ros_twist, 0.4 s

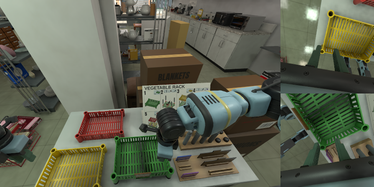R 347 -126 162, 0 0 -100, 95 -30 0, 40. L 379 397 195, -1 0 -100, -3 -100 0, 32. Base. Head -7 40. Camera 159 -11 655, 76 -10 -64, -13 -99 0

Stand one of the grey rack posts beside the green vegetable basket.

right_twist: {linear: {x: 0.103, y: -0.197, z: 0.048}, angular: {x: 0.02, y: -0.02, z: -0.61}}
right_gripper: {position: 0.040}
left_twist: {linear: {x: 0.000, y: 0.000, z: 0.000}, angular: {x: 0.00, y: 0.00, z: 0.00}}
left_gripper: {position: 0.032}
cmd_vel: {linear: {x: 0.000, y: 0.000}, angular: {z: 0.000}}
head: {pan: 0.00, tilt: 0.00}
